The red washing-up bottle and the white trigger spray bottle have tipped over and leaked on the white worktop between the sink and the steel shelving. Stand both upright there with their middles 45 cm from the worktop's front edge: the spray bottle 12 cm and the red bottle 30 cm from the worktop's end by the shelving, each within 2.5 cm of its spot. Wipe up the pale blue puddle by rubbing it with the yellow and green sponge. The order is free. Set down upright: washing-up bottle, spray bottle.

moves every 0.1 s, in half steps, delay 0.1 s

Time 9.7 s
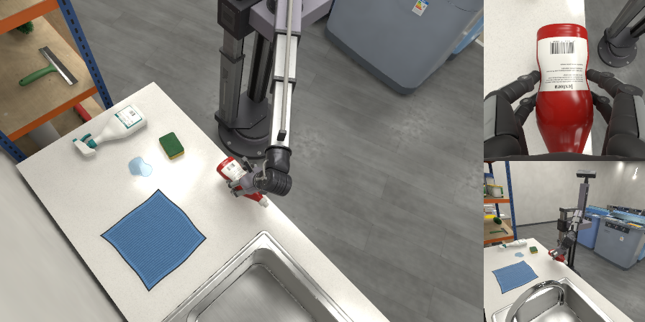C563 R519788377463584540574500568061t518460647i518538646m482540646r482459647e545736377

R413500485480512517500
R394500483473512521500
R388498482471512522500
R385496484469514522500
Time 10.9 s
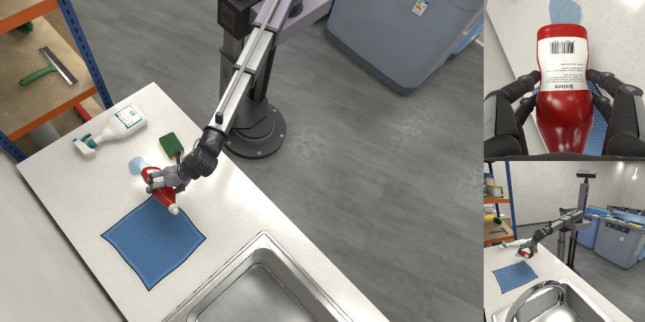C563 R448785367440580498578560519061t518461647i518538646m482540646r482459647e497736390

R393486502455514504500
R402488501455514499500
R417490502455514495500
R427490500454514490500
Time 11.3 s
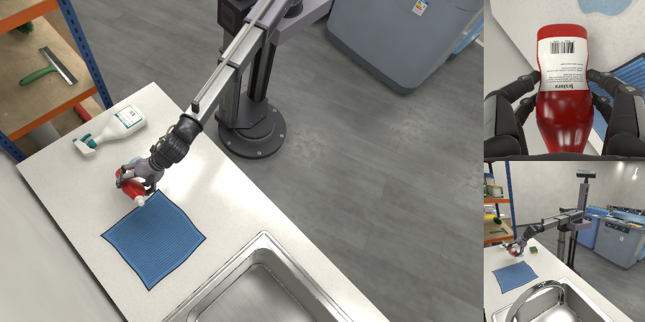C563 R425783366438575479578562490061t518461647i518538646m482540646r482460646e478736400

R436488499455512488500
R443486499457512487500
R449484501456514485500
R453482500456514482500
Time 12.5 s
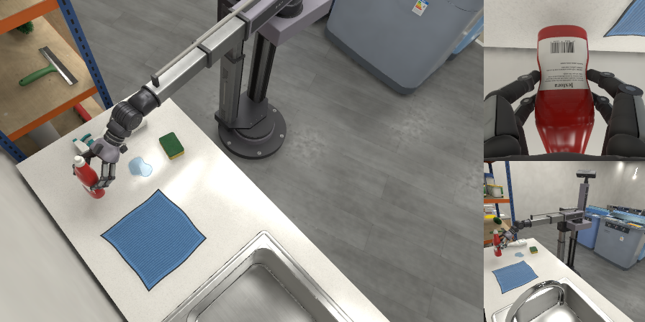C563 R396772366448557436577499436061t519460647i518538646m482539646r482460646e444737424

hold
hold
Rt500521495m500473495r500530493
hold
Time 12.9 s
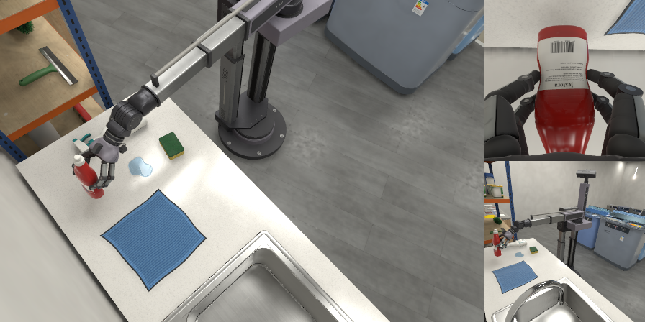C563 R396772366448557437577499436061t519460647i518538646m482539646r482461646e444736424

hold
hold
hold
R503504501e502508503
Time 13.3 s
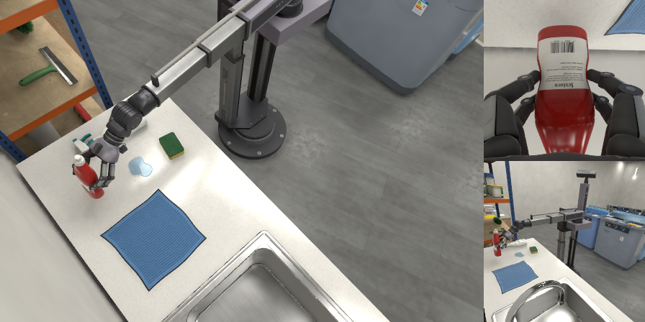C563 R396772366448557437577499436061t519461646i518538646m482539646r482461646e444736424

R503516501e502520503
R501534502e501532502
R501548502e497542499
R501554502e497544499
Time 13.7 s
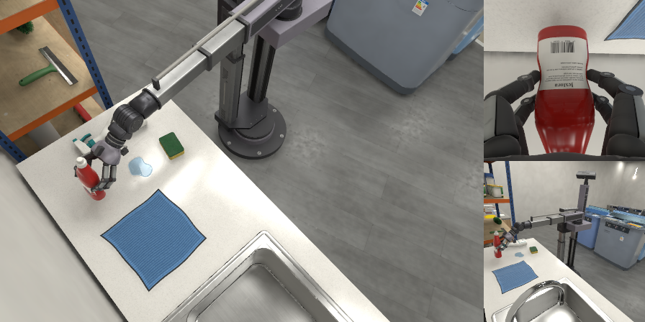C563 R396777366448557437577499436061t519461646i518538646m482539646r482461646e444740424

R501552502e497544499
R501546502e498544501
R501534502e502542503
R501516502e501522502
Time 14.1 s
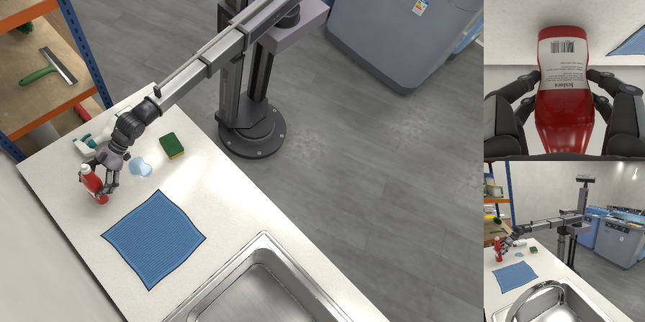C563 R396787366448557437577499436061t519461646i518538646m482538646r482461646e444750424

hold
Rt500520496m500472493
hold
hold
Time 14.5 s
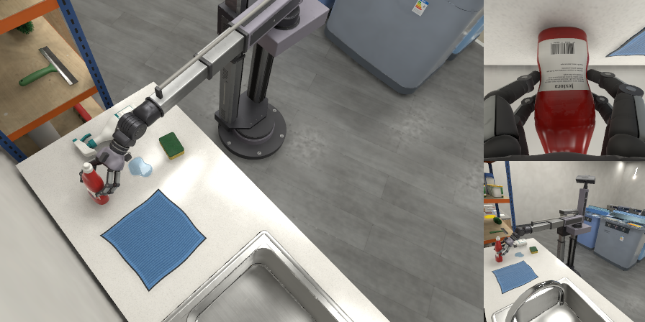C563 R396787366447556436577499436061t518461646i518538646m482538646r482462646e444753425

R498508497t500515498i500476495m500479496r500522496
Rt500505499i500492499m500493499r500508499
Rt500499500i500501500m500501500r500499500
Rm500501500r500499500
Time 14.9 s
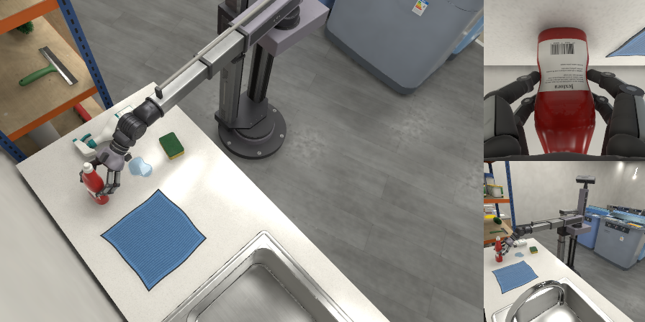C563 R396788366447556436577499436063t518459646i518539646m482538646r482462646e444753424

Rt500499500i500501500m500502500r500498500
Rt500499500i500501500m500503500r500498500
R500500500t500495500i500505500m500507500r500494500
Rt501489500i500512500m500512500r500488500
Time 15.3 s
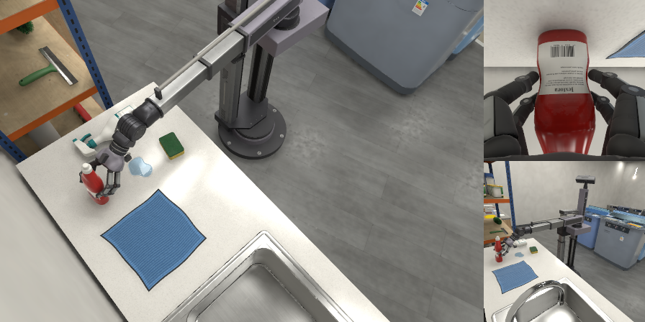C563 R396788366448557437577499436068t518457646i518541646m482541646r482459646e444753424

hold
Rt501495501m500507500r500492500
Rr500497500
hold
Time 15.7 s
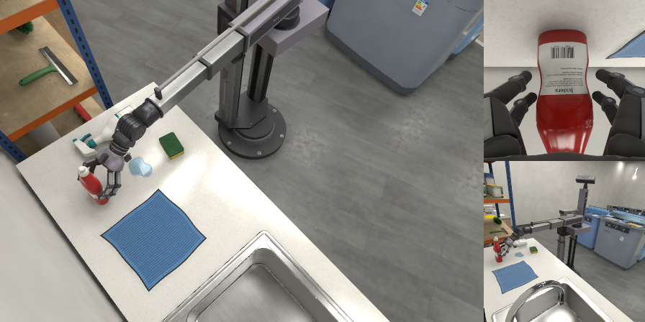C563 R396788366448557437577499436089t519447647i518552646m482552647r482448647e444753424

Ri500500501
hold
R501500502t500498500i500501501m500502500r500498500
R510496513498500501500t500493500i500507500m500507500r500493500
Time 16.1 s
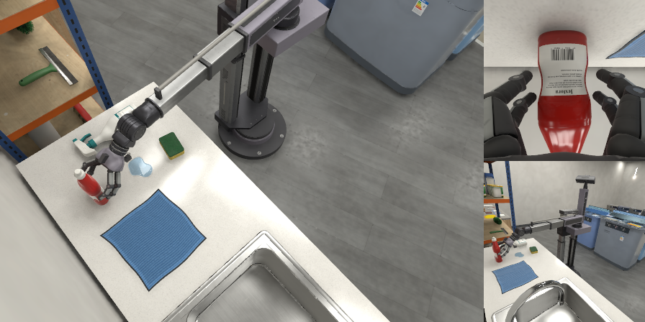C563 R396788366448557437577499436089t519448647i518553647m482552647r482447647e444753424

R520492525497500502500m500507500
R533488539494500506500
R540486546494498506500i500502500
R543484551493498507500
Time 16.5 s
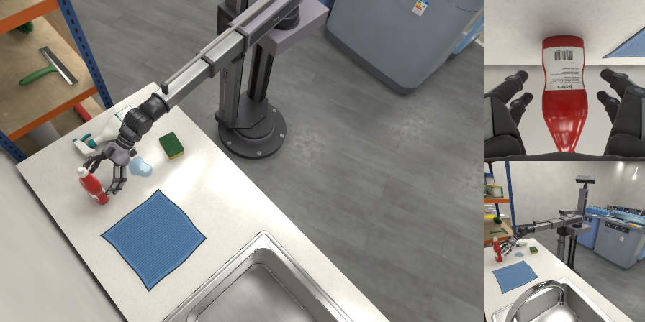C563 R401786372446554435577499436102t519441647i518559647m482559647r482441647e449753430

R540484550493500507500
R530488538494500506500
R522492524
hold
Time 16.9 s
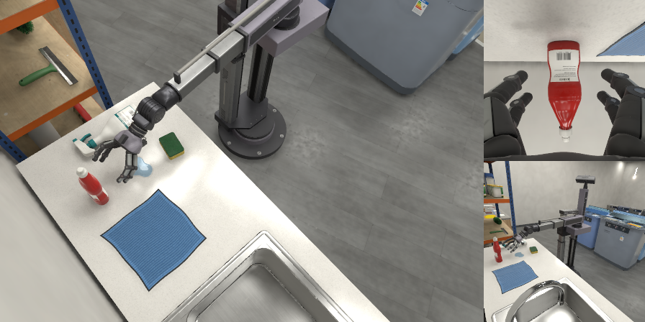C563 R409783381445549432577499436103t519441647i518560647m482559647r482441647e458753442

R502500503
R500500500
R500500500
hold
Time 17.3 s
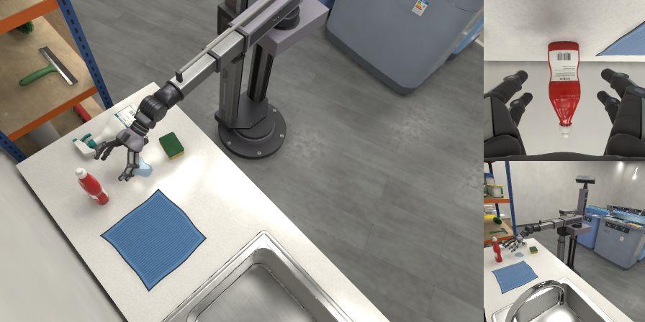C563 R409783382445548432577499436103t519441647i518560647m482559647r482441647e459753443

hold
hold
R497500499
hold
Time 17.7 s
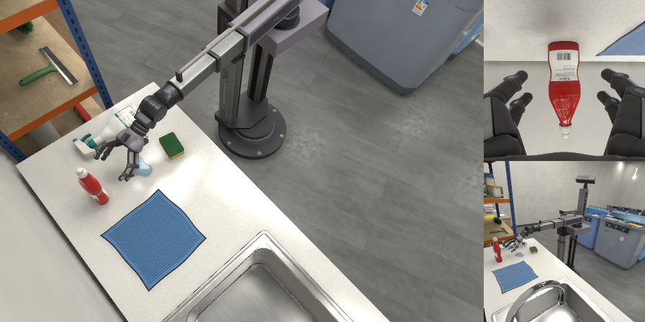C563 R409783382445548432577499436103t519441647i518560647m482559647r482441647e459753443

hold
hold
hold
hold
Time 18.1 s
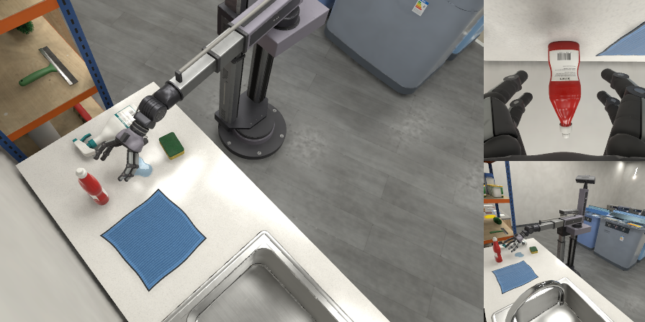C563 R409783382445548432577499436103t519441647i518560647m482559647r482441647e459753443

hold
R500496500
R500488500e503490501
R500474500e503476501
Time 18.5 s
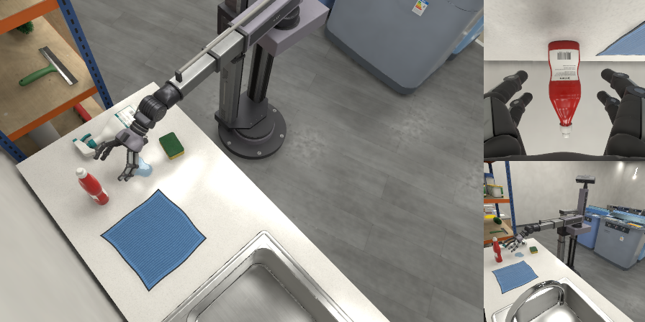C563 R409782382445548432577499436103t519441647i518560647m482559647r482441647e459753443

R500458500e503462501
R500446500e504456502
R500440500500500500500e505454504
R500444500e505456504
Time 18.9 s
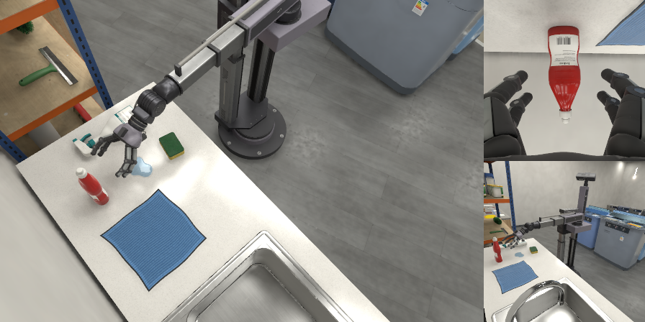C563 R409773382444547432577499436103t519441647i518560647m482559647r482441647e459745443

R500448500e503456501
R500450500503500498500e501456502
R500450500e501456502
R500452500e500456500
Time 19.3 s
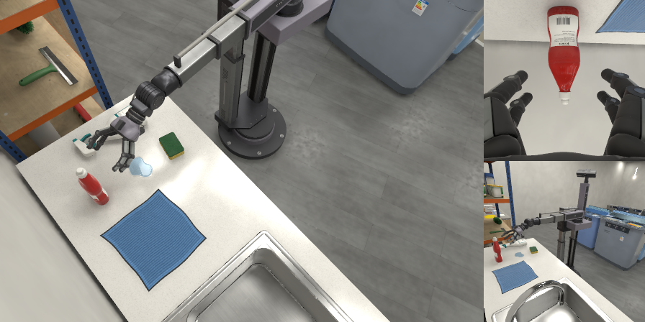C563 R409763382444546431577500436103t519441647i518560647m482559647r482441647e459735444

R500462500e499456498
R500478500e499470498
R500492500
hold
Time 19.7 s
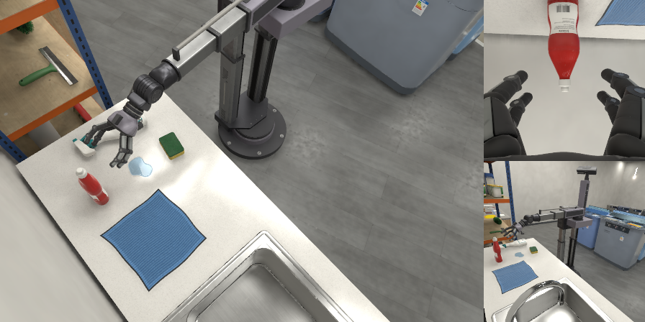C563 R409756382444548432577500436103t519441647i518560647m482559647r482441647e459727443

hold
hold
R492520510510500494500t500497500i500502500m500503500r500497500
R484542519519502486500t500492500i500508500m500508500r500492500
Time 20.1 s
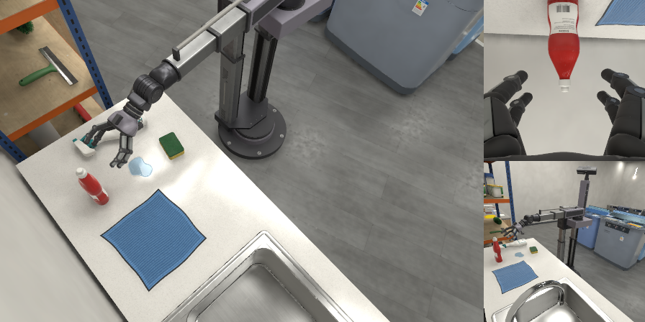C563 R409756382444548432577500436103t519441647i518560647m482559647r482441647e459727443

R475560532529504478500t500487500i500513500m500513500r500487500
R472570543535506474500t500491500i500512500m500512500r500488500
R476570550538504470500t500493500
R481566554539504467500
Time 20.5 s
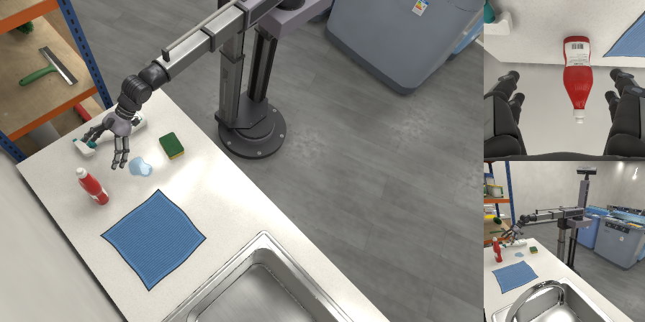C563 R404770390453571447575502434126t519428647i518574647m482573647r482427647e451727442

R484560559539504467500t500498499
R489552563539504467500
R494546567539504467500
R498536569537504468500
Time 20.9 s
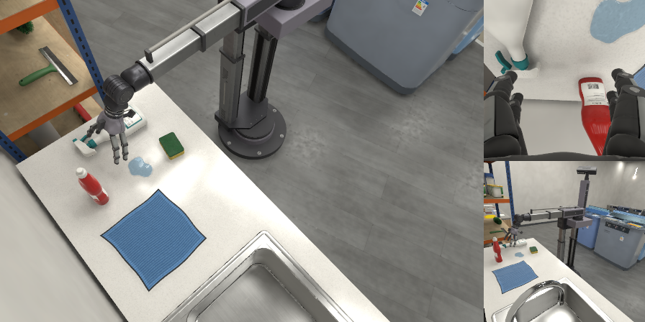C563 R401783404471591471574502433126t519426646i518575647m482574647r482426647e438727440

R501526570536504466500
R503518571536506464500
R503508571536506464500
R506498567535504465500
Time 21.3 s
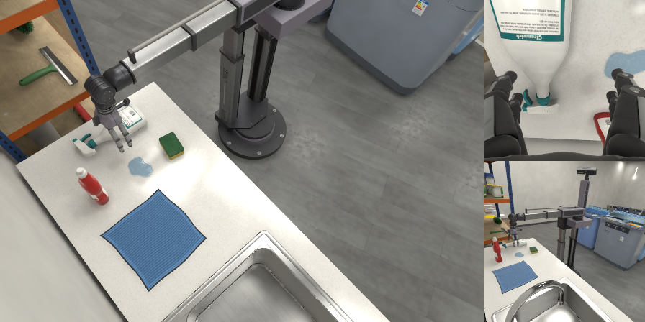C563 R402788420495600498572502431126t519426646i518575647m482574647r482426647e425727439

R507488569534504463500
R506482564532504464500
R507480550524502471500
R505484532516502481500
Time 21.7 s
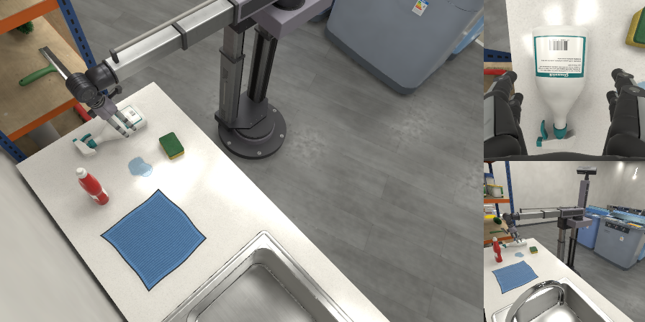C563 R404786435521595521571500429126t519426646i518575647m482574647r482426647e412727439

R502490515
R500496504503500498500
hold
hold
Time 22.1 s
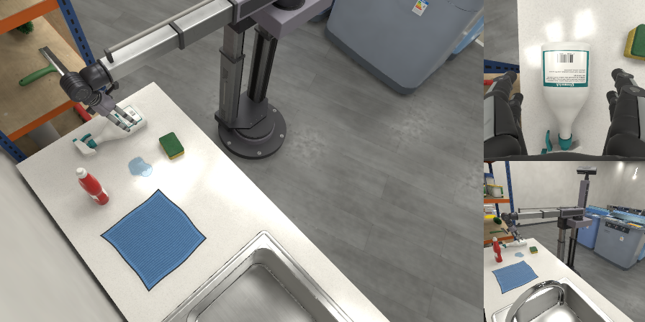C563 R405784438527593526570500429126t519426646i518575647m482574647r482426647e408727439

R499502498500500500500
R499510498e499510498
R500526500e500526500
R500542500e501538502
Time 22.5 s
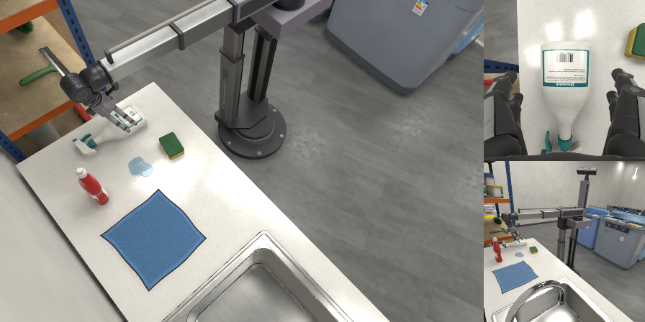C563 R405785438527593526570500429126t519426646i518575647m482574647r482426647e408727438

R500552500e502544503
R500556500e505546504
R500556500e505546504
R500550500e500544500
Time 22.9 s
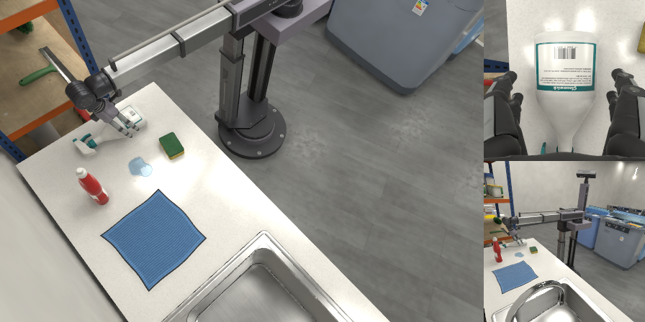C563 R405795438526593525570500429126t519426646i518575647m482574647r482426647e408737439

R500536500e495538496
hold
hold
hold
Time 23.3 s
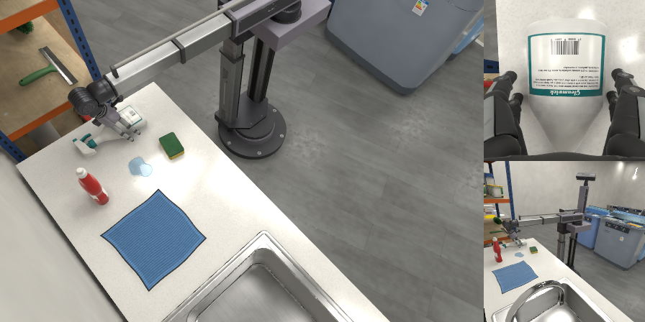C563 R405801438527593526570500429126t519426646i518575647m482574647r482426647e408744438

hold
hold
R502500499500506500500
R502500499500510500500t500504501i500497500m500497500r500503500
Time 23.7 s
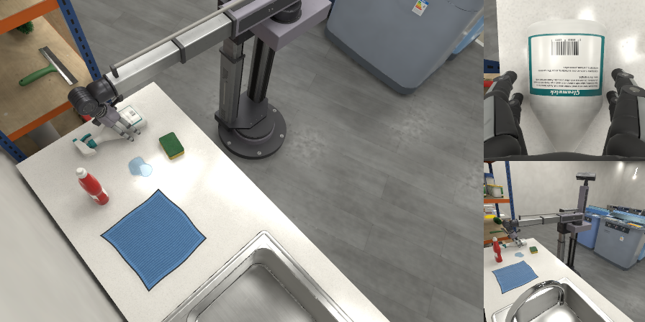C563 R405801438527593526570500428126t519426646i518575647m482574647r482426647e408744438

Rt500510501i500491500m500491500r500509500
Rt500513501i500488500m500489500r500512500
Rt500510499i500490499m500489499r500510499
Rt500507499i500490499m500490499r500510499
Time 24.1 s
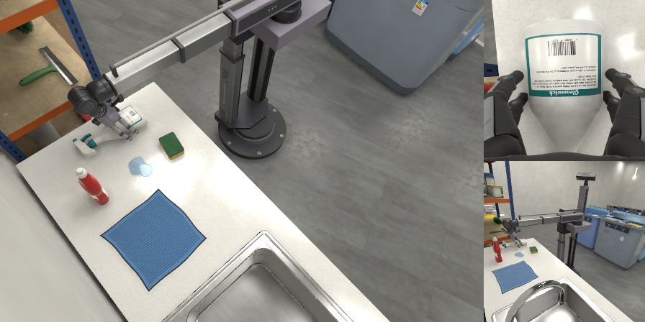C563 R405801438528593525567500426111t519437647i518564647m482564647r482436647e407744439

Rt500505500i500489500m500489500r500511500
Rt500505500i500489500m500490500r500511500
Rt500501500i500498500m500498500r500501500
Rt500503501i500487501m500487501r500513501
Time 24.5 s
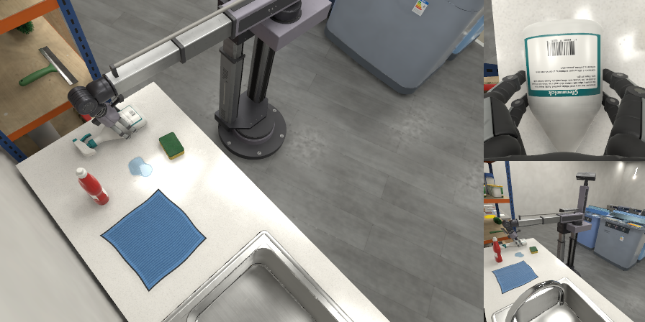C563 R405801438528593525567500426099t519442647i518557646m482556646r482444646e407744439

Rt500512502i500474500m500474500r500526500
Rt500520502i500464498m500464498r500536498
Ri500466498m500466498
hold
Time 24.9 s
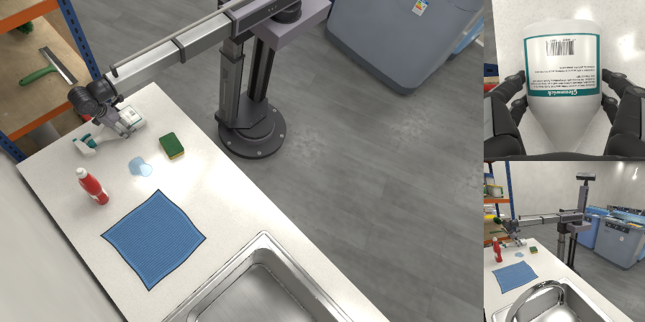C563 R405801438528593525567500426097t519442647i518555647m482554647r482444646e407744439

hold
R500496500
R500484500e501484502
R501466502e501468502
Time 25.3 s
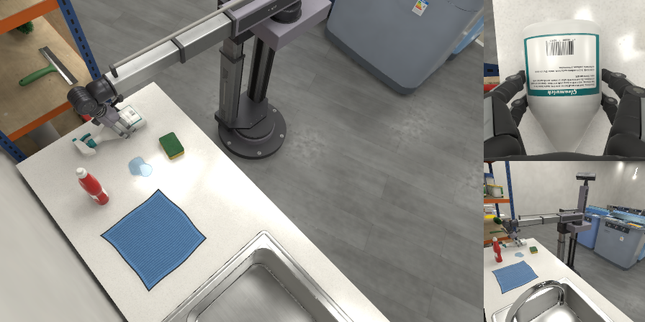C563 R405801438528593525567500426096t519442648i518555647m482554647r482444647e407744439

R501450502e497456499
R500438500e491454494
R499438498e493454493
R500442500e497456495
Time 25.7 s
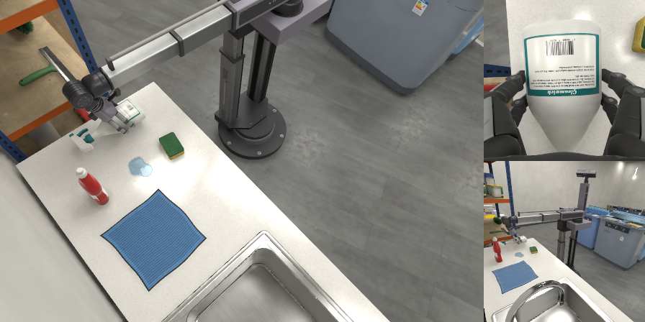C563 R405792438529592526567500426096t519442648i518555647m482554647r482444647e406735438

R501448502e503456501
R500460500e505460504
R500478500e506480506
Re504498502
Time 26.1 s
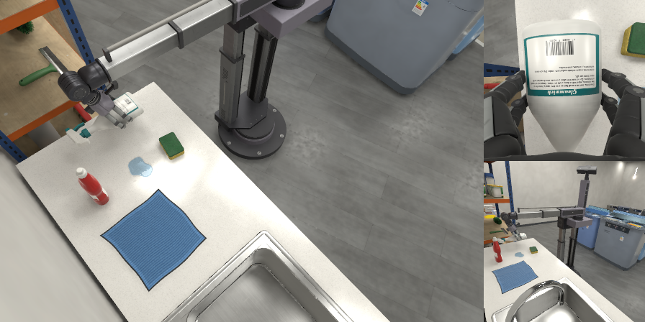C563 R405782438528593525567500426096t519442648i518555647m482554647r482444647e407726439

R500502500
hold
hold
R489506490492500510500
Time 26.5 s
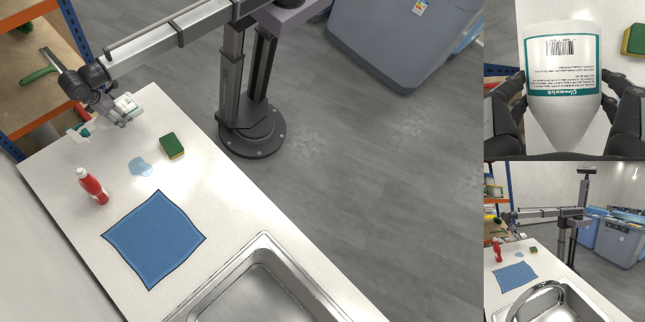C563 R405782438528593525567500426096t519442648i518555647m482554647r482444647e407725439

R478514479484500519500
R466518467477500528500
R455518457471502534500
R449512454469502538500
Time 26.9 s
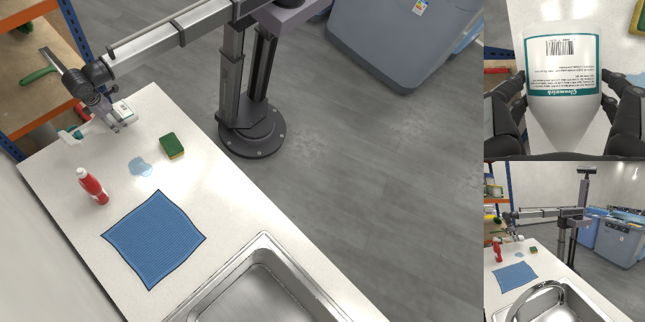C563 R399785432513598513567501426096t519442648i518555647m482554647r482444647e409725440

R449504454469500538500
R450494453469500538500
R450486453466502537500
R451476455466502537500
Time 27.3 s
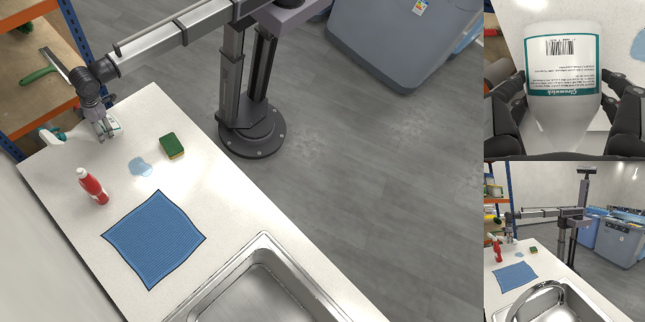C563 R387786421487599490566501425096t519442648i518555647m482554647r482444647e414725443

R452466456467500539500
R457458456467500539500
R459452459466500537500
R464444464466500537500
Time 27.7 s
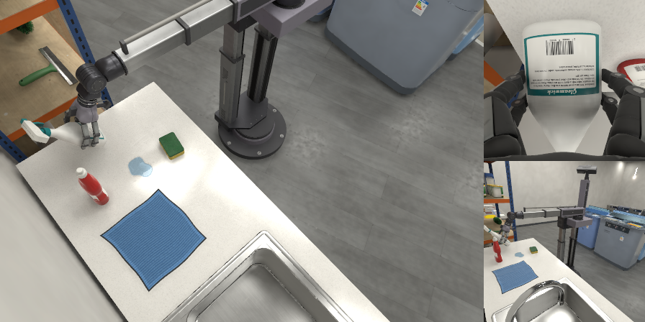C563 R376778411462587468565501424096t519442648i518555647m482554647r482444647e418725447

R466434467465502538500
R472428470466502537500
R474422473467500539500
R480418479466500537500
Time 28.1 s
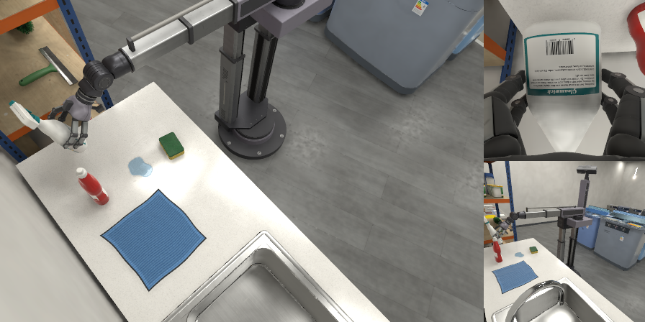C563 R369764403442564450565499424096t519442648i518555647m482554647r482444647e423725450

R486414485466500537500
R495430491474500527500
R499452494484500519500
R499474498490500511500
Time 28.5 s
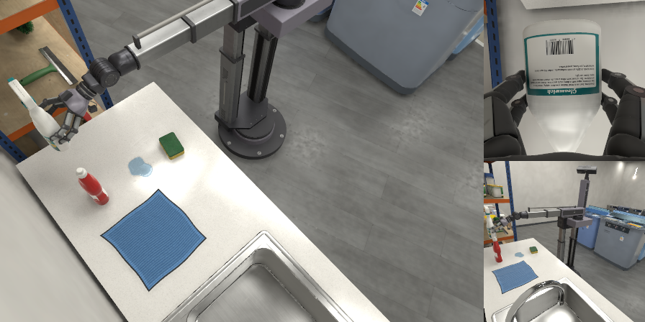C563 R366748399430538439565498424096t519442648i518555647m482554647r482444647e427725453

hold
hold
hold
hold
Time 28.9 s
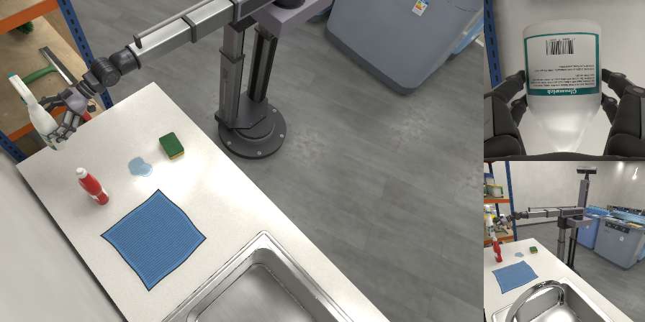C563 R365746399429534438565498424096t519442648i518555647m482554647r482444647e428725454

R501504502e500510500
R501516502e500520500
R501528502e500532500
R501538502e500538500
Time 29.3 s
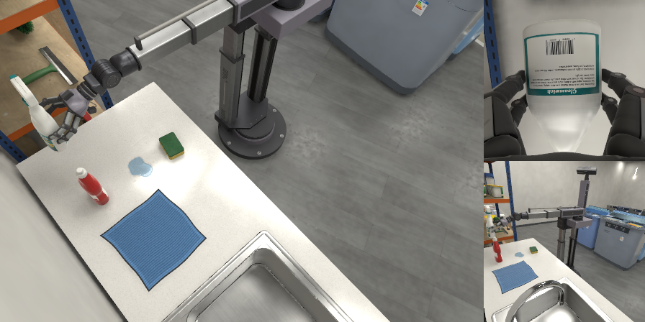C563 R365749399429534438565498424096t519442648i518555647m482554647r482444647e428727454

R503548501e499544498
R503556501e499546498
R501552502e499544498
R501550502e499544498
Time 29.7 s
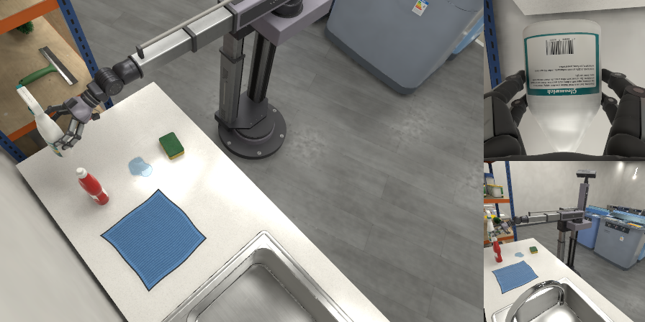C563 R365759399430535438565498424096t519442648i518555647m482554647r482444647e428736453

R501548502t499518501m500468498r500537498e500544500
R503548501e500544500
R501548502e500544500
R501548502e500544500
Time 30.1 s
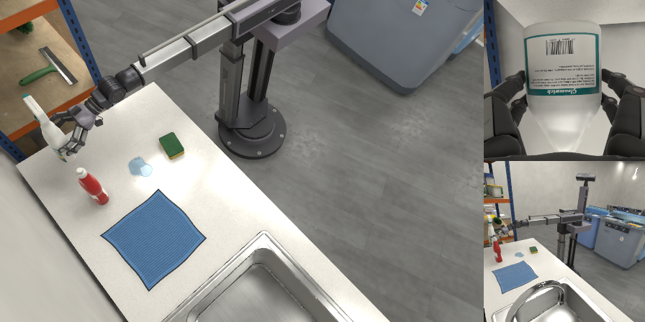C563 R365770399430536438565498424096t519442648i518555647m482554647r482444647e428746453

R501548502e500544500
R503546501e500544500
R503546501e500544500
R501546502e500544500
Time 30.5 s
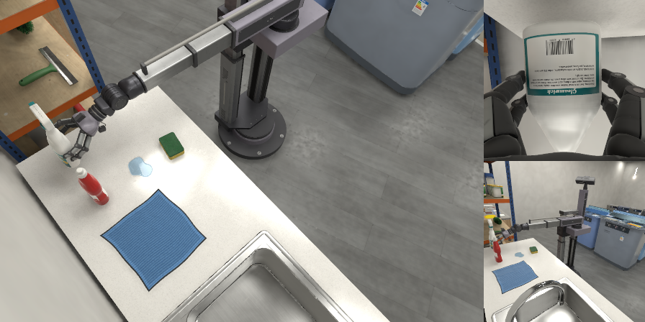C563 R365779399430535438565498424096t518442648i518555647m482554647r482444647e428756453

R501544502e501544502
R501536502e502544503
R501526502e504534502
R501512502e500516500
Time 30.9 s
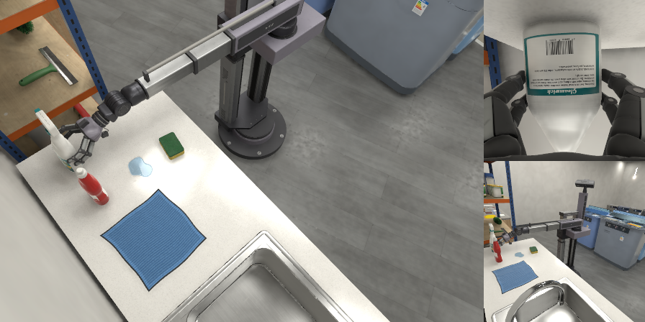C563 R365788399429534438565498424096t518442648i518555647m482554647r482444647e428766454

R501504502502500499500
hold
hold
R501506502t500515501i500470499m500471498r500533498
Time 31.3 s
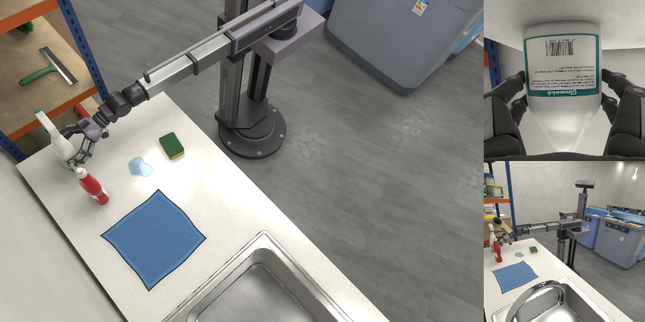C563 R365788399429533438565498424097t518442648i518555647m482554647r482444647e428768454

Rt500507501i500487501m500487501r500515501
Rt500499500i500501500m500500501r500500501
Rm500501500r500499500
Rt500498500i500502500m500501500r500499500
